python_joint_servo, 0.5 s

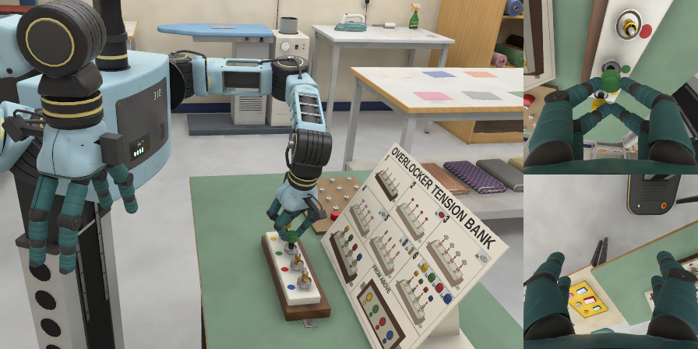R joints 47 128 -18 124 -49 102 106, 260 -398 348, 0 0 -100, 0 100 0, 112, tips 19 -66 131, 19 66 131, -19 66 131, -19 -66 131. L joints 93 22 -102 96 -81 92 -62, 409 74 100, -18 18 -97, -71 -71 0, 18, tips 19 17 130, 19 -17 131, -19 -5 127, -19 6 127. Torso joints 730. Base. Camera 578 -807 660, -23 87 -44, 96 28 5
right.servo_j([0.821, 2.242, -0.323, 2.156, -0.854, 1.775, 1.848])
right.gripper.move(0.112)
right.move_thumb(0.019, -0.066, 0.131)
right.move_index(0.019, 0.066, 0.131)
right.move_middle(-0.019, 0.066, 0.131)
right.move_ring(-0.019, -0.066, 0.131)
left.servo_j([1.631, 0.388, -1.774, 1.678, -1.415, 1.613, -1.082])
left.gripper.move(0.018)
left.move_thumb(0.019, 0.017, 0.130)
left.move_index(0.019, -0.017, 0.131)
left.move_middle(-0.019, -0.005, 0.127)
left.move_ring(-0.019, 0.006, 0.127)
torso.move(0.730)
base.move(0.000, 0.000, 0.000)

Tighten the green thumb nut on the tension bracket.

right.servo_j([0.822, 2.241, -0.326, 2.159, -0.855, 1.773, 1.848])
left.servo_j([1.680, 0.387, -1.821, 1.825, -1.643, 1.579, -2.015])
left.gripper.move(0.003)
left.move_thumb(0.019, -0.004, 0.121)
left.move_index(0.019, 0.014, 0.114)
left.move_middle(-0.019, 0.012, 0.117)
left.move_ring(-0.019, -0.011, 0.117)
torso.move(0.731)
